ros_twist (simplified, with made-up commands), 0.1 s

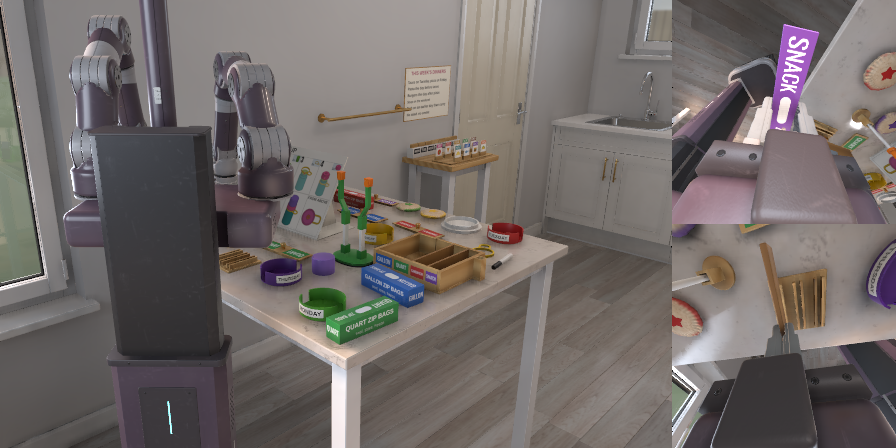R 413 -27 998, 1 1 -100, -72 -70 -2, 5. L 355 211 1070, -1 0 -100, 86 -51 -1, 33. Base. Camera -1260 -354 1555, 95 0 -32, 0 -100 0

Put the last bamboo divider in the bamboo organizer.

right_twist: {linear: {x: -0.093, y: -0.171, z: 0.110}, angular: {x: 0.00, y: 0.00, z: 0.00}}
right_gripper: {position: 0.000}
left_twist: {linear: {x: 0.000, y: 0.000, z: 0.000}, angular: {x: 0.00, y: 0.00, z: 0.00}}
left_gripper: {position: 0.030}
cmd_vel: {linear: {x: 0.000, y: 0.000}, angular: {z: 0.00}}
